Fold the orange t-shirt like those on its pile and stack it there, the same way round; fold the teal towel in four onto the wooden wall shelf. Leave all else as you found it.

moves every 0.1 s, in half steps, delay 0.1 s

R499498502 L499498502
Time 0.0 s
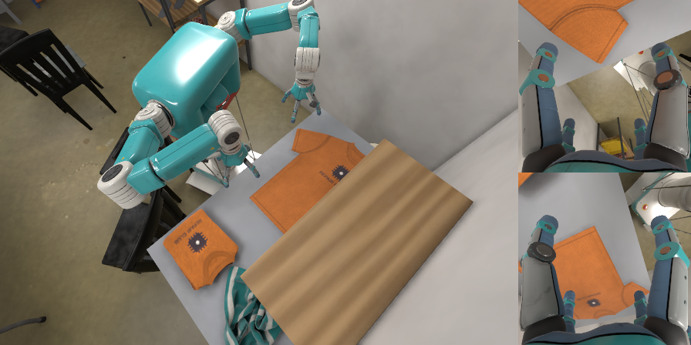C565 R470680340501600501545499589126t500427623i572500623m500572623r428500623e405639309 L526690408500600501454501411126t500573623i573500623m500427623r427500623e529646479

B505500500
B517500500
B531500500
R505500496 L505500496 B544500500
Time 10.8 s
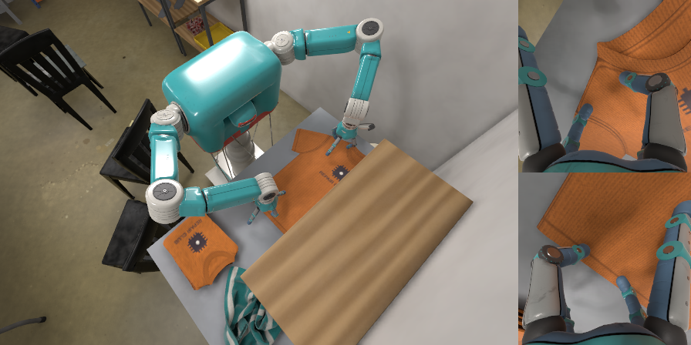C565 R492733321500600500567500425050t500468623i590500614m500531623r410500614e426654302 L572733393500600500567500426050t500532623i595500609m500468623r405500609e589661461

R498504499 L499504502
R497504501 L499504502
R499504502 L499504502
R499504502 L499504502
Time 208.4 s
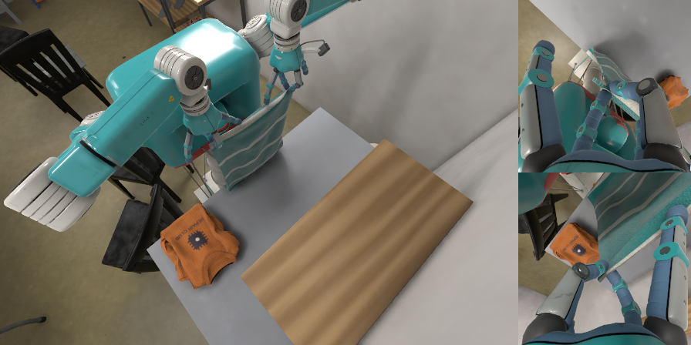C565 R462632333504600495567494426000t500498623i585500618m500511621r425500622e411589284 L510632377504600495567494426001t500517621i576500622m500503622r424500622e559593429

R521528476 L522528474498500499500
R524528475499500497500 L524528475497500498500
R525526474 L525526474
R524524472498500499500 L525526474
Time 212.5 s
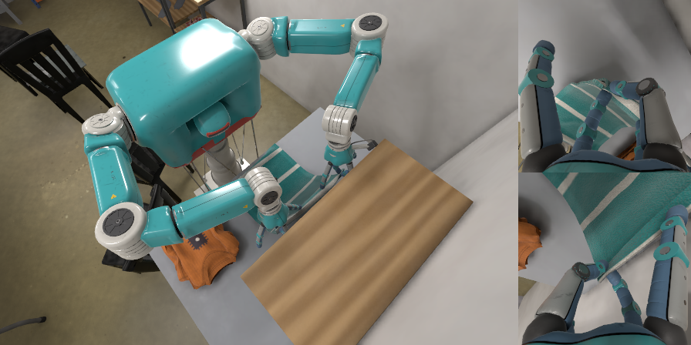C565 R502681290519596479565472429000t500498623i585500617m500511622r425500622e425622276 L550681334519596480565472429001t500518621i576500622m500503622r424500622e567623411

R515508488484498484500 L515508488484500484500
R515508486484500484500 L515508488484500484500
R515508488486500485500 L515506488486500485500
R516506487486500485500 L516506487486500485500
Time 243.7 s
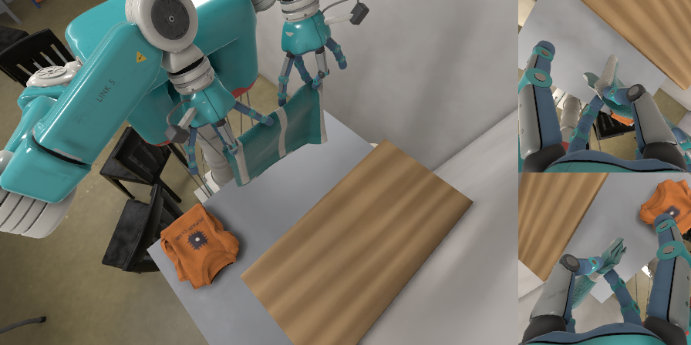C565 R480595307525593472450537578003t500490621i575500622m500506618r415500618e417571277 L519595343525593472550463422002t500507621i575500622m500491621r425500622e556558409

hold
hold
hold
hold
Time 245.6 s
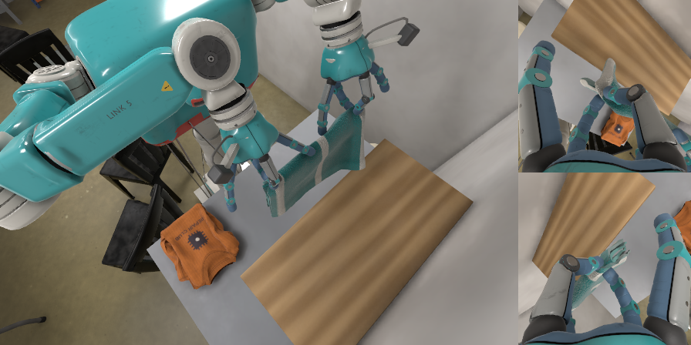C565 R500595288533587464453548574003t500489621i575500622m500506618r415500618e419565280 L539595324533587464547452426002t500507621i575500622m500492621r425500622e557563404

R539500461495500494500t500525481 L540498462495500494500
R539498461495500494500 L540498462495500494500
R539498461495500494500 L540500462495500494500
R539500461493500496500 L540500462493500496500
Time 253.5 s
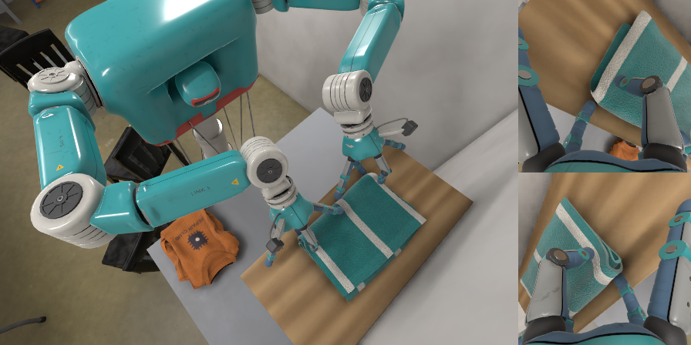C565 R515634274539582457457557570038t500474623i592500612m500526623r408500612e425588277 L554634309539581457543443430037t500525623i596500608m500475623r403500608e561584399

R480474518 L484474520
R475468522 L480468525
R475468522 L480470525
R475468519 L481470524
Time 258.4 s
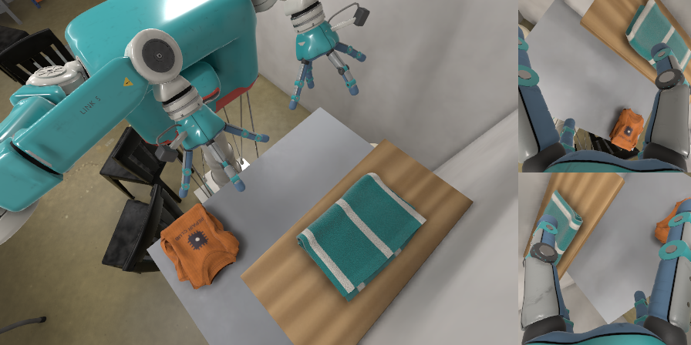C565 R478605302539582458457557570126t500427624i592500612m500573623r408500612e406568274 L530605350539582457543443430126t500572623i596500608m500428623r403500608e562564422

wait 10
Rr498500498
hold
hold
Rr498500498
hold
hold
Rr496500497
hold
hold
Rr497500497
Rr497500497
Rr497500497
done
